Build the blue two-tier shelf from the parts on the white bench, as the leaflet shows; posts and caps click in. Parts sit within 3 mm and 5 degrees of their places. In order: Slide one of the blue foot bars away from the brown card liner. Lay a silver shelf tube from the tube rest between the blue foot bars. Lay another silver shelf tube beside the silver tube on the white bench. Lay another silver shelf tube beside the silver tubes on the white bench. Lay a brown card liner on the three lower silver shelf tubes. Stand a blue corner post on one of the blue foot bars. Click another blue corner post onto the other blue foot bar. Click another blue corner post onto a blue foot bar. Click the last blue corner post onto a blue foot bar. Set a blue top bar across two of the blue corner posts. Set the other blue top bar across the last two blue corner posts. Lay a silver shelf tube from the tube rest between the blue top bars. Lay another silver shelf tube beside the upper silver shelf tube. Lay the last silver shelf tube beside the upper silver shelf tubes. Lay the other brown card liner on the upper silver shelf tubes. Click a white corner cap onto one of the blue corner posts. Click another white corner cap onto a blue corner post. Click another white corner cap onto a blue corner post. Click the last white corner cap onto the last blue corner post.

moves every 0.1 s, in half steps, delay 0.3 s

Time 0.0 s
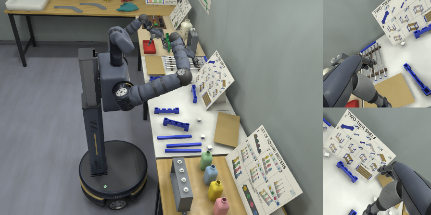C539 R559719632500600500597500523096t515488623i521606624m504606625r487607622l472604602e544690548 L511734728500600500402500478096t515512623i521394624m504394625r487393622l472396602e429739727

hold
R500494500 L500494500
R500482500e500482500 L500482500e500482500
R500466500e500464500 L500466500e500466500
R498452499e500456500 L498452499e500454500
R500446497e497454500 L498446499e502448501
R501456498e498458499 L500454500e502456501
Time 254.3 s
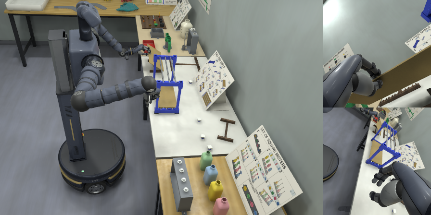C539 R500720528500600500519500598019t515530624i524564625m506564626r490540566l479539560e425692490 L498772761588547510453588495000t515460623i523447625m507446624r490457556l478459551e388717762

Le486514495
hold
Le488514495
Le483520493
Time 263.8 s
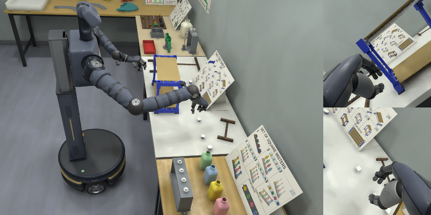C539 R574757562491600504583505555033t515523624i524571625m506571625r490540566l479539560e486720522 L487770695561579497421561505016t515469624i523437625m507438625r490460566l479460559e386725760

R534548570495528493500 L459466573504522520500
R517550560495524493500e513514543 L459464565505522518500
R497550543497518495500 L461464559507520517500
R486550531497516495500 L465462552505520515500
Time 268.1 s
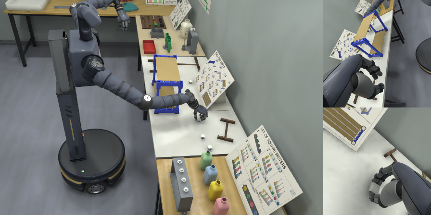C539 R589798591500600500599500513023t515527625i524564626m507565625r490540566l479539560e495736549 L444720756500600500437500578016t515469624i523437625m507438625r490460566l479460559e359688753

R500486500r500500497l501500497
R500470500
R500456500t503527490r500500497l500500498
R500450500l500500498
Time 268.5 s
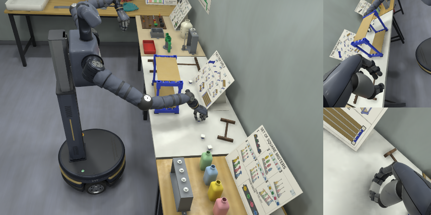C539 R589798591500600500599500513020t515529624i523564625m506564625r490540562l479539557e495736549 L444720756500600500437500578016t515469624i523437625m507438625r490460566l479460559e359688753

R500458500r500501497l500500498
R500470500e505480491
R500486500r499501498l500501498e504486495
hold
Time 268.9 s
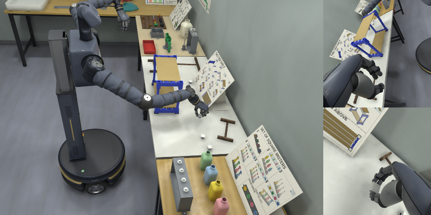C539 R589789591500600500599500513020t515529624i523564625m507564625r491540559l479540554e496733546 L444720756500600500437500578016t515469624i523437625m507438625r490460566l479460559e359688753

R500500500
Rr500502499l500501499
R500496500
R499480502500506500500
R500458503497512500500
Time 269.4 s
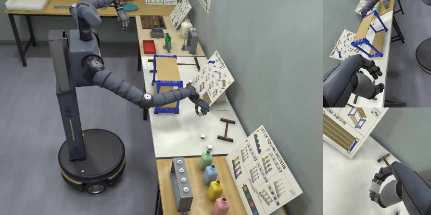C539 R589786591500600500599500513020t515529624i523564625m507564625r490541557l479540552e496730545 L444720756500600500437500578016t515469624i523437625m507438625r490460566l479460559e359688753

R502432510497520500500
R500416518497526500500
R492408527496528499500
R484406534494526500500
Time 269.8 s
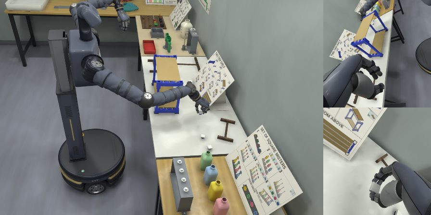C539 R589781591500600499600500509020t515529624i523564625m507564625r490543556l478541551e497729545 L444720756500600500437500578016t515469624i523437625m507438625r490460566l479460559e359688753

R474408536496522502500
R464414535499518502500e511458512
R455418533
R447420530
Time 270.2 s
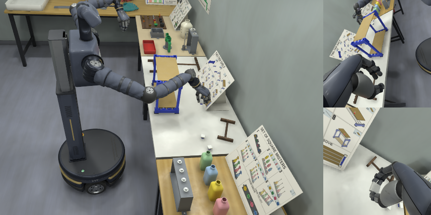C539 R587762597500600497599500488020t515529624i523564625m507564625r490543556l478541551e500721549 L444720756500600500437500578016t515469624i523437625m507438625r490460566l479460559e359688753

R438426528500494503500
R432430526502488504500
R426436523503480503500
R422446519503476503500
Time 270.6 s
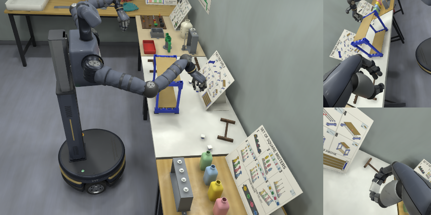C539 R577743604500600496598499480020t515529624i523564625m507564625r490543556l478541551e502714550 L444720756500600500437500578016t515469624i523437625m507438625r490460566l479460559e359688753

R426466515505478504500
R437486511505480504500
R459508507502484504500e492506479
R480520504500490503500e493504483
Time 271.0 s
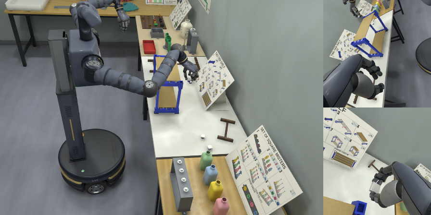C539 R562729609499600498600500493020t515529624i523564625m507564625r490543556l478541551e501710545 L444720756500600499437500578016t515469624i523437625m507438625r490460566l479460559e359688753

R493516502e497504492
R497506500502498501500
hold
hold
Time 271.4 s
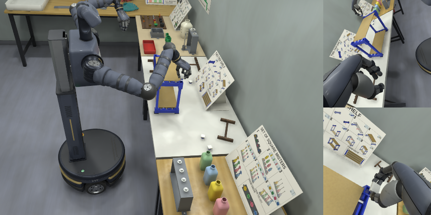C539 R552729611498600500600502504020t515529624i523564625m507564625r490543556l478541551e499711541 L444720756500600500437500578016t515469624i523437625m507438625r490460566l479460559e359688753

R501510498500498497500t503529489m499486494
R500522497500498494500t503530488i498485495
R500528497
R500528500
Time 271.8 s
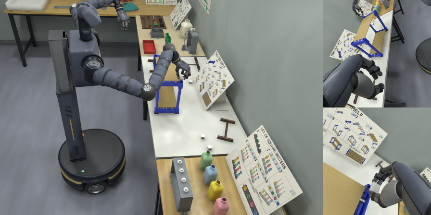C539 R552730611498600500600502505020t515529624i523564625m507564625r490543556l478541551e499711540 L444720756500600500437500578016t515469624i523437625m507438625r490460566l479460559e359688753

R500524500m499485494
R500520500
R500522500
R501526498
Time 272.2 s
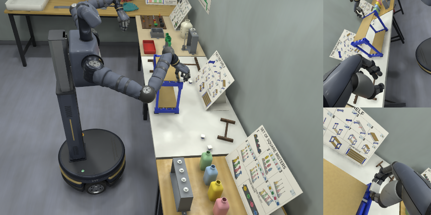C539 R552735611500600500600500506020t515529624i524564625m507564625r490543556l478541551e498714539 L444720756500600500437500578016t515469624i523437625m507438625r490460566l479460559e359688753

R501528498
hold
hold
R501514498
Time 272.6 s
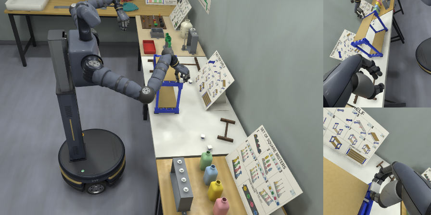C539 R552736611501600501600499506020t515530624i524564625m507565625r490543556l478541551e498715538 L443720756500600499437500578016t515469624i523437625m507438625r490460566l479460559e359688753

R501504498t503523492i498488496m499489495
R501502498t501508498i500496499m500496499
Rt500499500i500501500m500501500
Rt500499500i500502500m500502500
Rt500498500i500503500m500503500
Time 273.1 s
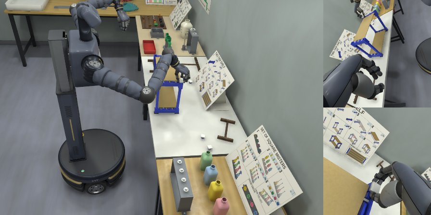C539 R552736611500600500600500506020t515529624i523564625m507565625r490543556l478541551e498715539 L444720756500600500437500578016t515469624i523437625m507438625r490460566l479460559e359688753

Rt500497500i500504500m500504500
Rt500493500i500507500m500506500r500500503l500500503
Rt500492500i500505500r500499504l500499503
Rt500493500r500498507l501498506
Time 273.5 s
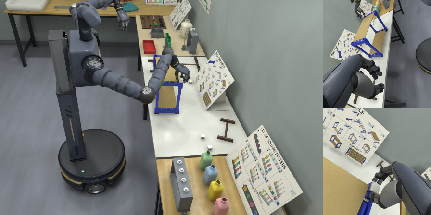C539 R552736611500600500600500506025t515527624i524567625m507568625r490543556l478541551e498715539 L443720756500600500437500578016t515469624i523437625m507438625r490460566l479460559e359688753

Rt500498500r500499504l500499504
R500496500t500501500r500500504l500500503
R500476500r500500502l500500502
R501456498r500500502
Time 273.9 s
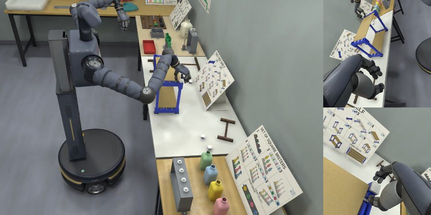C539 R552737611500600500600500506038t515519624i524573625m507573625r490541562l479540556e498715539 L444720756500600500437500578016t515469624i523437625m507438625r490460566l479460559e359688753

R504448493r500500502
R506452487498502499500l500500501
R514482469497504500500r500499501
R524520452497506500500
